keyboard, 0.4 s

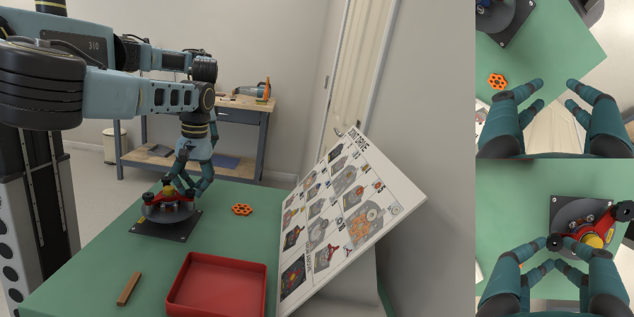R -84 306 605, 0 100 0, -99 0 11, 20, tips 19 -18 131, 19 18 131, -19 6 128, -19 -7 127. L -90 262 806, 0 100 0, -57 0 82, 33, tips 19 24 131, 19 -24 131, -19 -24 131, -19 24 131. Base. Camera 403, 3 34 94, 100 -9 0

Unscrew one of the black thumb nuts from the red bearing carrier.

R> d7 e24 z5 thumb 0 -12 3 index 0 16 5 middle 0 6 1 ring 0 -5 1
